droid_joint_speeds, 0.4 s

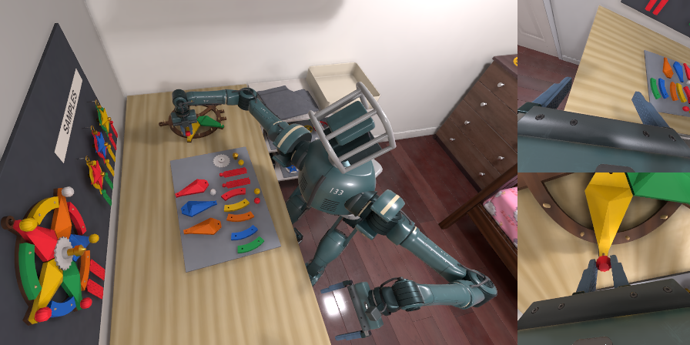R joints 83 102 -78 73 -90 97 88, 252 -697 65, -1 1 -100, -89 46 1, 25. L joints 110 94 -84 128 -76 61 -169, 413 294 213, 62 -45 -64, -49 -86 13, 110. Torso joints 257. Base. Camera 699 227 1077, -43 -41 -81, -73 68 5

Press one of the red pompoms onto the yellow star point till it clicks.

[-0.02, 0.00, -0.04, -0.01, 0.02, -0.06, -0.01, 1.00, 0.00, 0.00, 0.00, 0.00, 0.00, 0.00, 0.00, 0.00, 0.000, 0.000, 0.000, 0.000]
